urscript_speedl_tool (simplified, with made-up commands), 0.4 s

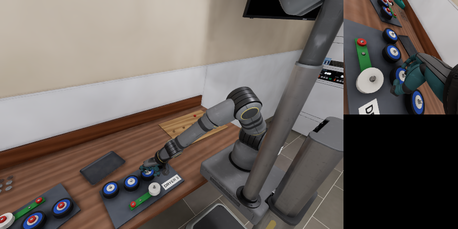R -85 643 510, 0 100 0, -96 0 28, 22, tips 13 15 91, 14 64 92, 5 36 62. Base. Camera 1540, 1 51 86, 100 -3 0

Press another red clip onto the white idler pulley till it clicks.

speedl(in_tool([-0.229, -0.050, -0.001, 0.00, 0.01, 0.23]), a=5)
rq_move(184)
set_thumb([0.000, 0.000, 0.000])
set_index([0.000, 0.000, 0.000])
set_middle([0.000, 0.000, 0.000])
set_base([0.000, 0.000, 0.000])
